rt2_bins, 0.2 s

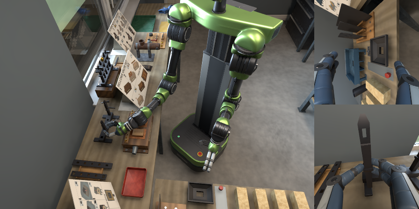R 747 -227 147, 57 -77 -27, -80 -60 1, 12, tips 0 -14 144, 12 16 145, -12 16 146. L 469 359 93, 78 28 -56, -50 -27 -83, 126, tips 0 75 145, 12 -74 147, -12 -74 147. Base. Camera 942 551 1214, -40 -50 -77, -73 68 -6

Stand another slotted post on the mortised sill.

0 135 120 128 128 128 127 255 128 128 128 128 128 128 128 128 128 128 128 128 128 128 128 0 128 128 128 128 128 128 128 128 128 128 128 128
